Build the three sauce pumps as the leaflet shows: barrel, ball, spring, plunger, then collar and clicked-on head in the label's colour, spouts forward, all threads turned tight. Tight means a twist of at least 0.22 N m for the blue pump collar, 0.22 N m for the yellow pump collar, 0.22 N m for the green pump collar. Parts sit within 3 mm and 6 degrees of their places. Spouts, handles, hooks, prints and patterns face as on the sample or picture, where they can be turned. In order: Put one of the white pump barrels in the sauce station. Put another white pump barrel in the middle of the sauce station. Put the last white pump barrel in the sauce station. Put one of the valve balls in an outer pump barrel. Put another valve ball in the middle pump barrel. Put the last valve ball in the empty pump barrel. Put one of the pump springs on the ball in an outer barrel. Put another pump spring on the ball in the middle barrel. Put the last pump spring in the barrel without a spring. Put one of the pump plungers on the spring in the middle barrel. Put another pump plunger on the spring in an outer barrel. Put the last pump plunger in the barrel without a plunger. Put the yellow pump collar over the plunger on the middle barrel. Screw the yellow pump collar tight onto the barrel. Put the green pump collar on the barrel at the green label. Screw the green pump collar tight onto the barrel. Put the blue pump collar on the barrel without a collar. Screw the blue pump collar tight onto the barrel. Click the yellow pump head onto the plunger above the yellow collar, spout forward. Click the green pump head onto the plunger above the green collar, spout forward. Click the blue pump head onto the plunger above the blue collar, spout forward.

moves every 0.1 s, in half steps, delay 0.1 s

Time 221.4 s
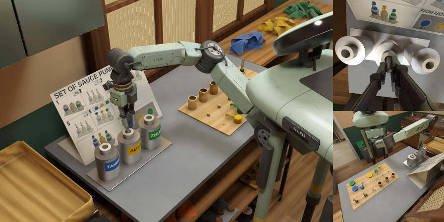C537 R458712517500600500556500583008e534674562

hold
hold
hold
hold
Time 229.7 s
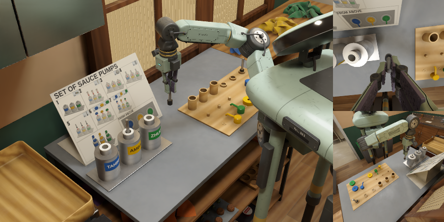C537 R491704552501600500575499566008e572671581

R415494418e404488461
R436500440e424504473
R457506459e443522488
R479508483e470520500
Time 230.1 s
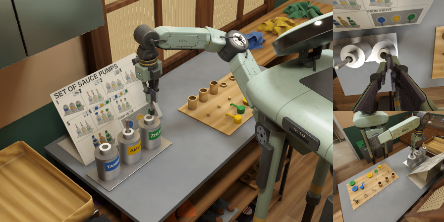C537 R477704539501600500575499566008e554672575

R492502495e490508501
hold
R500500500
hold
R500504500
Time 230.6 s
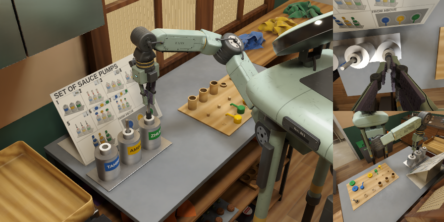C537 R476704538500600500575500566008e553673575

R500508498
R498512498
R500512500
R500510500
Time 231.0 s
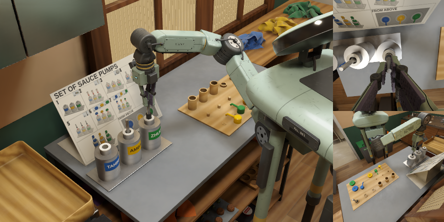C537 R476706538500600500575500566008e553674576

R500510500
R500514500
R500516500
R500514500
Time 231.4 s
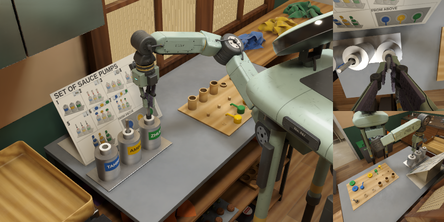C537 R476707538500600500575500566008e553674576

R500514500
R500514500
R500514500
R500514500
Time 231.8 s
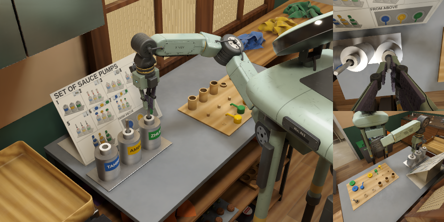C537 R476710538500600500575500566008e553675577

R500514500
R500514500
R500514500
hold
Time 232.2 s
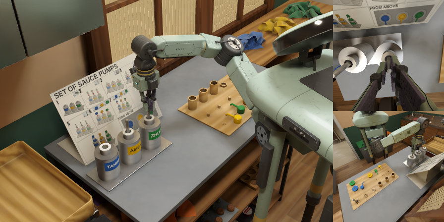C537 R476712538500600501575500566008e553676577

hold
hold
R500500500500500500500
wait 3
R500500500500500500515
hold
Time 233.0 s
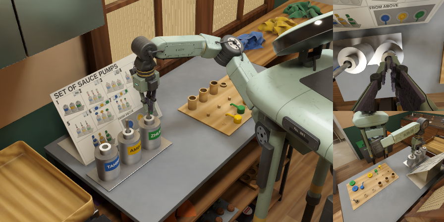C537 R476712538500600501575500566008e553676577

hold
hold
hold
hold
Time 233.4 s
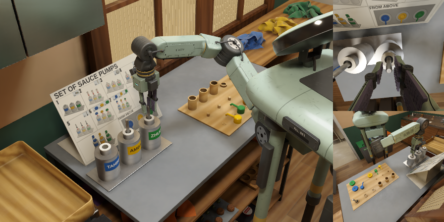C537 R476712538500600501575500566024e553676577

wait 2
R489494519500496500504
R481488543500490498500
R487488569500486498500
R500488588500482498500
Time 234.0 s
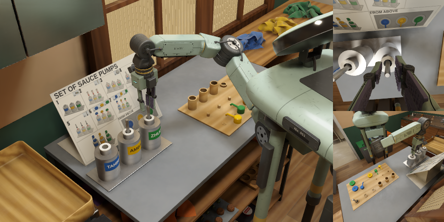C537 R474711543501600500572499569028e553677578

R523492606500478496500
R541496611502476496500
R554502614502476496500
R563504608502476496500
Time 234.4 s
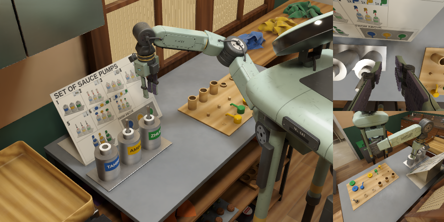C537 R479709566503600501560497580028e562680583

R571508607502474496500e575504523
R577508603500474496500e579494515
R581510600500476496500e577504515
R584512596500476494500e571510513
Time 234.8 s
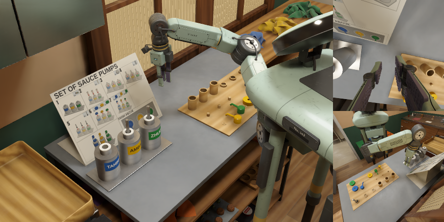C537 R495711588505600502545496589028e578681587

R584514594500474494500e574496503
R586514592500474494500e572494499
R588514590500476496500e566508502
R590516588500476494500
